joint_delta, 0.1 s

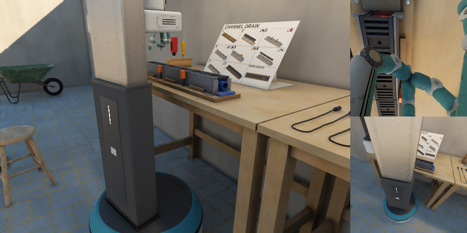R joints -42 19 133 -1 29 107, 343 255 1024, 1 -1 -100, 45 -89 1, 5, tips 0 -10 132, 89 -29 145, 7 8 132, -7 9 132, -89 -29 145. Torso joints 823. Base. Camera -586 -859 1100, 64 69 -34, 73 -69 -1

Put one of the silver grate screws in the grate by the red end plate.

R444520535510445527495t500504497i500500500m497496496r504496496l500500500 B500500500
